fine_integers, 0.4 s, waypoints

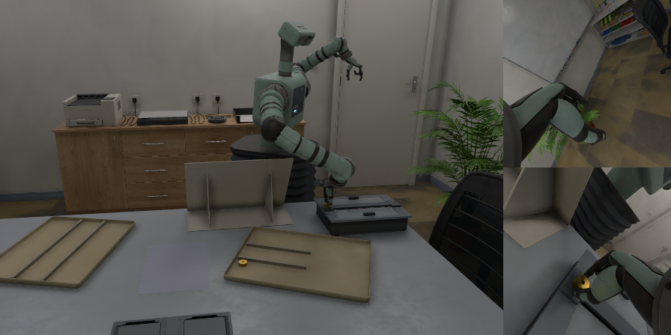R 325 -360 92, -1 0 -100, -50 86 0, 12, tips 13 23 105, 13 57 105, 6 38 53. L 262 462 489, 0 0 -100, -100 0 0, 34, tips 12 -7 105, 12 -72 105, 5 -37 62. Base. Camera 632 -1883 742, -36 88 -31, 92 38 0
32525,-35973,9180,8143,-30241,-13,1171,1303,2289,10458,1299,5669,10524,566,3770,5301,26176,46185,48901,22133,-22242,18,3418,1236,-736,10462,1220,-7172,10534,519,-3657,6202,0,0,0

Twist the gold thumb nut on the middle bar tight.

32542,-35739,9145,8150,-30241,-16,1429,1326,2043,10482,1296,5886,10506,566,3773,5291,26115,46153,48922,22124,-22215,26,3412,1230,-676,10463,1223,-7243,10529,521,-3656,6154,22,25,8
